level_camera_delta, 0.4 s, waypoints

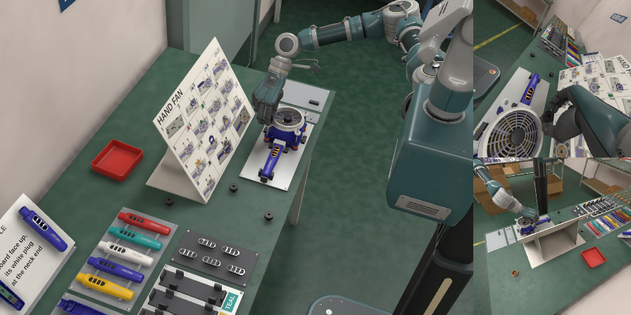R 155 1105 1245, 0 100 0, -52 0 -85, 29, tips 15 25 125, 24 68 126, 7 69 125, -10 40 66, -21 39 60. Base. Camera 1963, 4 72 69, 100 -5 0

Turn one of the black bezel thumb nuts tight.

R500501500500459499501t499500500i500500500m500500500r500500499l500500500 B500500500
